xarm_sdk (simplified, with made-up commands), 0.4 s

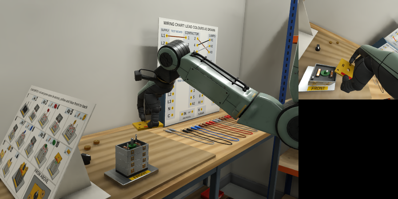R 458 227 168, 2 3 -100, 100 -1 2, 32, tips 21 21 133, 21 91 133, 8 54 76, -13 51 68. Base. Camera -262 517 399, 91 -37 -19, -38 -93 2
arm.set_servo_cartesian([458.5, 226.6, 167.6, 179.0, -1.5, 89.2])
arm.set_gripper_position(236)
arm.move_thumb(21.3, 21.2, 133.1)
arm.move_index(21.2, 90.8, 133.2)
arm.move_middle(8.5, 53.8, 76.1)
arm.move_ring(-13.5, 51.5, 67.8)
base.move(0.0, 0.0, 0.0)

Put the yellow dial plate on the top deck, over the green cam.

arm.set_servo_cartesian([437.5, 273.7, 173.9, 179.0, -2.4, 106.1])
arm.set_gripper_position(123)
arm.move_thumb(22.3, 42.2, 127.0)
arm.move_index(24.3, 70.9, 126.2)
arm.move_middle(8.7, 53.8, 76.7)
arm.move_ring(-13.5, 51.7, 68.5)
base.move(-0.2, 0.0, 0.0)
